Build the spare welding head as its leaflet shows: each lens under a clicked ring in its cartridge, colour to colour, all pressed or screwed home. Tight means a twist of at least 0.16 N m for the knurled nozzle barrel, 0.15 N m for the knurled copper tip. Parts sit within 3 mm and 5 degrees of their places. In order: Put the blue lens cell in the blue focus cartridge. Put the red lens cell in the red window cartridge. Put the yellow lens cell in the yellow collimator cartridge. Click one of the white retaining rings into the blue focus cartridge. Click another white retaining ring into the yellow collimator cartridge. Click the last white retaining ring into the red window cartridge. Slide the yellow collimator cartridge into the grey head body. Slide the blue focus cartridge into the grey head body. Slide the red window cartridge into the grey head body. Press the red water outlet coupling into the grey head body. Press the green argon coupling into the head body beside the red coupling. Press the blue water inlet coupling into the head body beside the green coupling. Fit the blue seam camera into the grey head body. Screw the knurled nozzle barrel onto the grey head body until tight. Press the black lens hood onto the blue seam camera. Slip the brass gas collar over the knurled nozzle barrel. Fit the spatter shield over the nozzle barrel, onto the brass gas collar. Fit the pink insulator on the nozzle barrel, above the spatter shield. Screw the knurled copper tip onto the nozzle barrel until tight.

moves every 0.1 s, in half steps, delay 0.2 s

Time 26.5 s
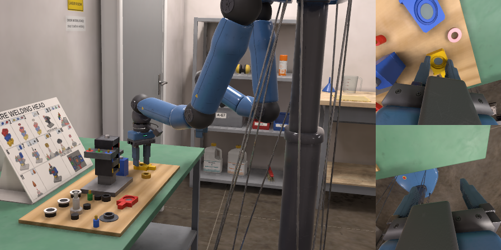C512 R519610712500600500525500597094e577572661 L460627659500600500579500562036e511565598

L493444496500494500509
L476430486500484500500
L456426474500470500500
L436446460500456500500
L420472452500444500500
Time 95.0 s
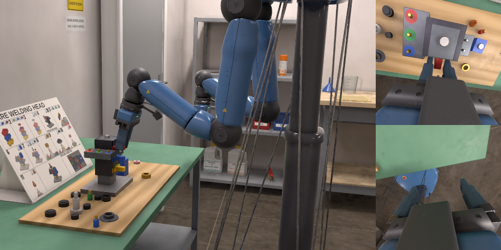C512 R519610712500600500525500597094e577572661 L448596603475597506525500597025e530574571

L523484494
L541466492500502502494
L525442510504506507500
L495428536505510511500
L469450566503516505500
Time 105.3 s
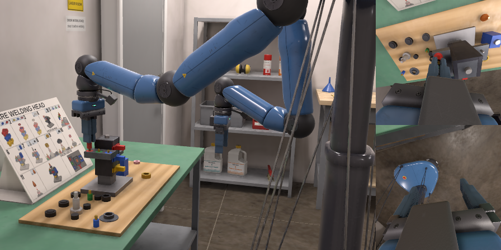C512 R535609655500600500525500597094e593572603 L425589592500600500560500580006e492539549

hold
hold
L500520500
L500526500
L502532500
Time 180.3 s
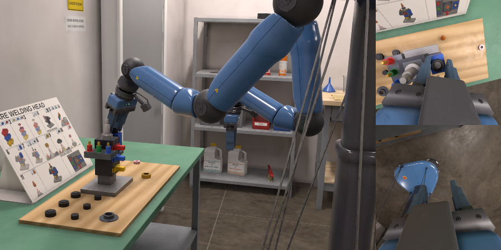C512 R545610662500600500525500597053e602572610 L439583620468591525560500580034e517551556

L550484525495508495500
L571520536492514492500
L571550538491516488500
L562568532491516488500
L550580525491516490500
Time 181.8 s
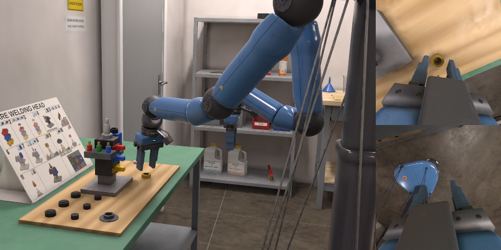C512 R545610662500600500525500597053e602572610 L466624633488598515579500562043e523550564

hold
L500512500
L500524500
L500520500
L500512500
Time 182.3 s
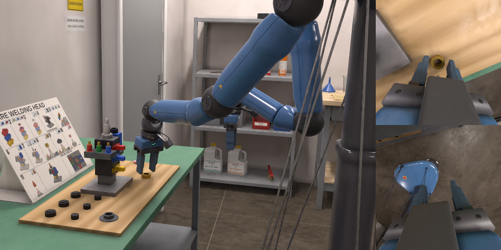C512 R545610661500600500525500597053e602572610 L466627633488598515579500562043e523549565

L500508500
L500506500
hold
hold
L500500500500500500460
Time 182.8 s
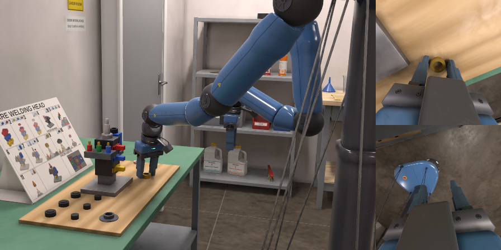C512 R545610662500600500525500597053e602572610 L466630633488598515579500562043e522548566

L500500500500500500460
L500498500500500500460
hold
L502500500500500500466
hold
hold
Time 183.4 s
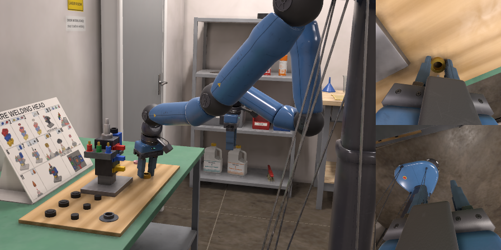C512 R545610661500600500525500597053e602572610 L466630633488598515579500562033e522548566

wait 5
L502502500
hold
hold
L502494500
L501482498
L498460499
L498438499
L495418495500498500500
L489404490500496498500
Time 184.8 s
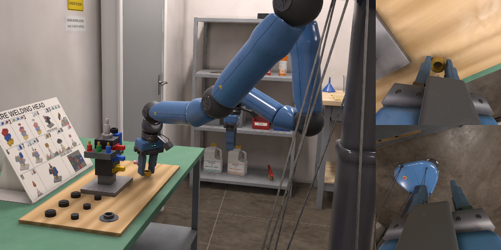C512 R545610662500600500525500597053e602572610 L466623633488598515579500562033e524551563

L482398484500494498500
L476400479500494500500
L469404475498492500500
L463406470498490500500
L458410463500488500500
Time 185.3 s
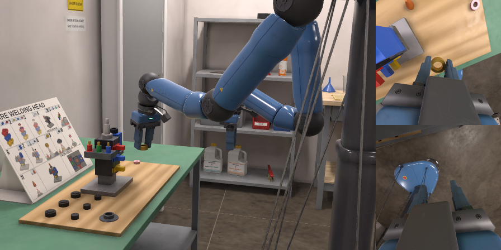C512 R545610662500600500525500597053e602572610 L462597629488598515576500565033e522551562

L454416458500488500500
L447420454500486500500
L444430448500486498500
L438442444500484498500
L436458442498486500500
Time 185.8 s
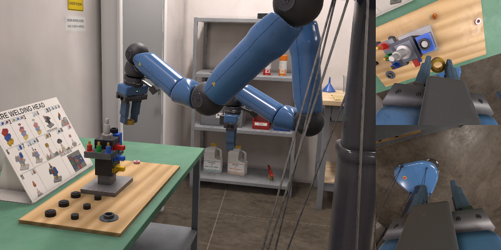C512 R545610662500600500525500597053e602572610 L449574618486598513568500574033e512545561

L449488455498490500500
L468512471500494500500
L486514487500496502500
L497504497
hold
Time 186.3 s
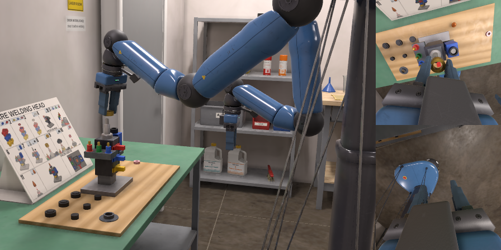C512 R545610661500600500525500597053e602572610 L436569606486598512560499580033e506542557

hold
L502520500
L502538500
L500534500
L500518500
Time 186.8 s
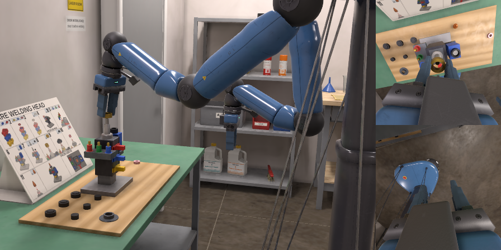C512 R545610662500600500525500597053e602572610 L436573606485598511560500580033e507543556

L500510500
L502508500
hold
hold
L500500500
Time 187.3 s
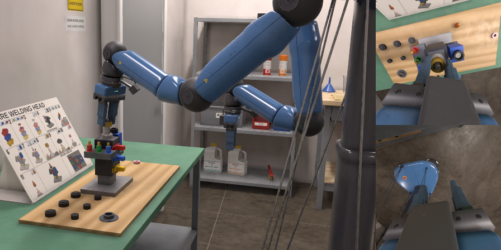C512 R545610662500600500525500597053e602572610 L436577606485598511560500580033e507544556

hold
L500502500
L500512500
L502524500
L502524500
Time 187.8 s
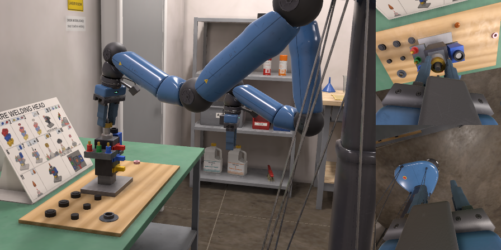C512 R545610662500600500525500597053e602572610 L436579606485598511560500580033e508544556

L500520500
L500514500
L500508500500500500510
L502504500500500500508
hold
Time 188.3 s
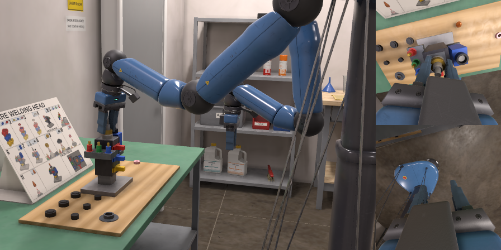C512 R545609661500600500525500597053e602572610 L436584606485598511560500580033e508545555

hold
hold
hold
L500498500
hold
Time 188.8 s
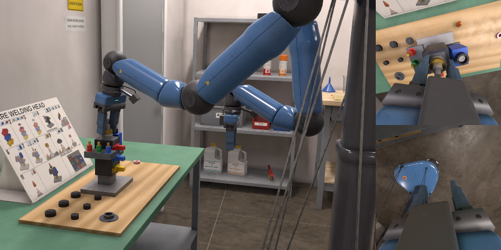C512 R545610662500600500525500597053e602572610 L436584606485598511560500580041e509546555

hold
hold
L500486500
L501470498
L509456494
L521452484500500500497
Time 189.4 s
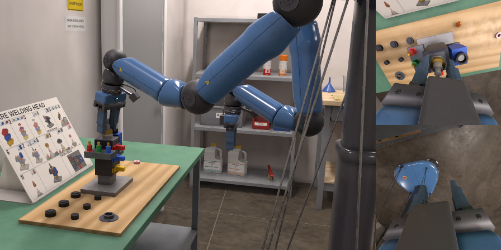C512 R545610662500600500525500597053e602572610 L436581606485598511560500580041e508545555

L538474462500498500497
L548504438500494500500
L539536426500488498500
L524558424500486498500
L516568424500486498500
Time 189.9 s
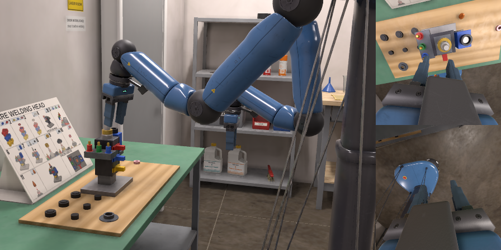C512 R545610662500600500525500597053e602572610 L445578594484598511556500583038e515554548

L514570424500486500500
L511568423498484500500
L509566421498484500500
L505566422500484500500
L501566421500486500500
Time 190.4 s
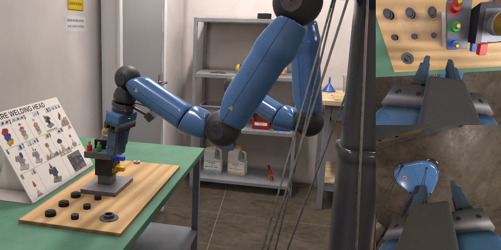C512 R545610662500600500525500597053e602572610 L448597573483598508544500590038e527565535

L497566422500486500500
L495564423500484500500
L495564423500484500500
L496562427498486500500
L497554447498490500500
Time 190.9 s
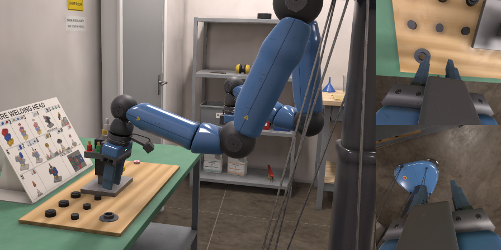C512 R545610661500600500525500597053e602572610 L447615551482598507530499595038e534569526

L498544469
L499524488500498500500
L500506498
L500500500
hold
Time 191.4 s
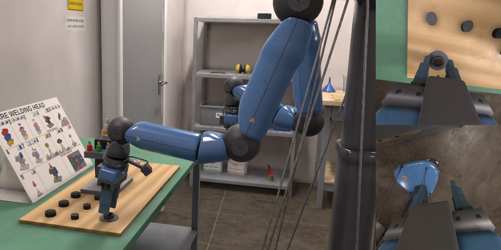C512 R545610662500600500525500597053e602572610 L446625543482598505525499597038e535569523

hold
L502510500
L502520501
L500518502
L500512500
L500508500
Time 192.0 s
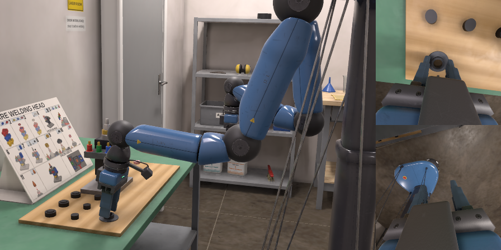C512 R545610661500600500525500597053e602572610 L447628543482598505525500597038e535569523

L500504500
hold
hold
L500500500500500500462
hold
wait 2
